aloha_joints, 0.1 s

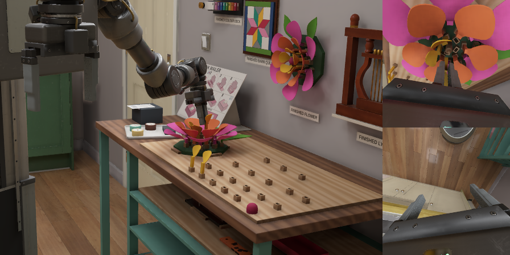R joints 124 36 -118 108 -75 24 159, 505 -278 1261, 0 0 -100, 0 100 0, 110. L joints 1 42 111 59 -5 -105 -110, 36 822 963, 27 -5 -96, 17 99 0, 9. Torso joints 928. Base. Camera 1203 -893 1432, -57 79 -23, 81 59 2
[0.025, 0.726, 1.944, 1.028, -0.086, -1.835, -1.925, 0.08, 2.164, 0.621, -2.055, 1.889, -1.311, 0.413, 2.776, 1.00, 0.928, 0.000, 0.000, 0.000]

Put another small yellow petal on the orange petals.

[0.020, 0.725, 1.960, 0.987, -0.089, -1.794, -1.934, 0.08, 2.164, 0.621, -2.054, 1.889, -1.311, 0.413, 2.777, 1.00, 0.928, 0.000, 0.000, 0.000]
